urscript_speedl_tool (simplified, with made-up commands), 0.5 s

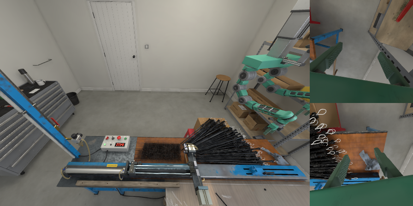R 1154 891 607, 0 100 -1, 98 0 21, 70. L 1622 808 790, 0 100 0, 100 0 5, 104. Base. Camera 1782, 1 64 77, 100 -1 0

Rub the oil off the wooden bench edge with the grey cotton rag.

right: speedl(in_tool([0.001, 0.001, -0.001, 0.00, 0.00, 0.00]), a=5)
right: rq_move(84)
left: speedl(in_tool([0.000, 0.000, 0.000, 0.00, 0.00, 0.00]), a=5)
left: rq_move(0)
set_base([0.000, 0.000, 0.000])
